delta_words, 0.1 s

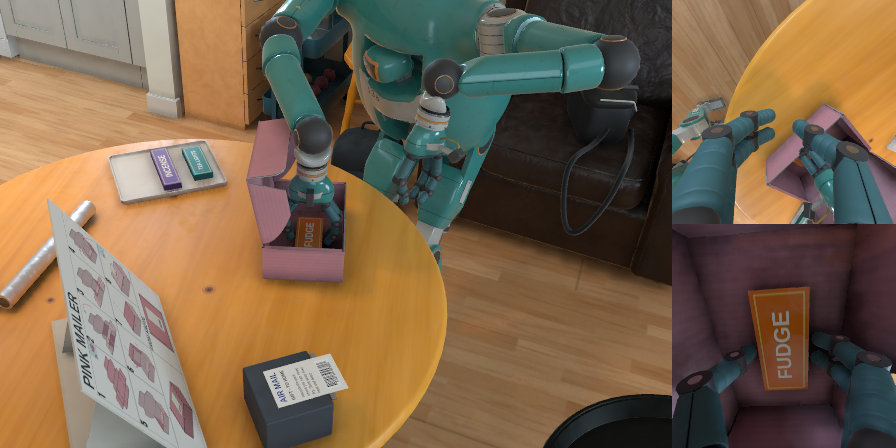R -17 946 1214, -1 100 0, 100 1 -4, 61, tips 0 -40 145, 12 38 146, -12 38 146. L 177 810 1171, -15 98 -14, -74 -21 -64, 19, tips 0 18 145, 12 -17 147, -12 -17 147. Base. Camera 970, 2 60 80, 100 -4 0

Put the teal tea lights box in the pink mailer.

R up 13 open 1t500500500i500500500m500500500 L close 1t500500500i500499500m500500500 B500500500
